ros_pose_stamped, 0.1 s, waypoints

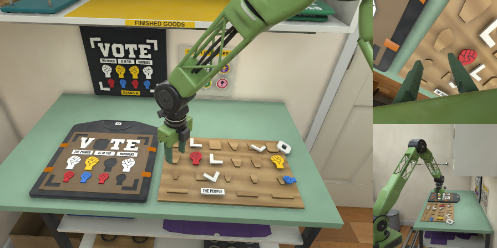R 831 -14 60, 1 0 -100, -10 -99 0, 53. Base. Camera 487 472 648, 42 -67 -61, -84 -54 2
pose: {position: {x: 0.8307, y: -0.0138, z: 0.0604}, orientation: {x: -0.999, y: 0.052, z: -0.005, w: 0.001}}
gripper: {position: 0.0528}
base: {forward: 0.0000, left: 0.0000, turn_left: 0.000}

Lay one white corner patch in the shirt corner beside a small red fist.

pose: {position: {x: 0.7941, y: -0.0522, z: 0.0594}, orientation: {x: -0.999, y: -0.049, z: 0.001, w: 0.000}}
base: {forward: 0.0001, left: 0.0001, turn_left: -0.001}
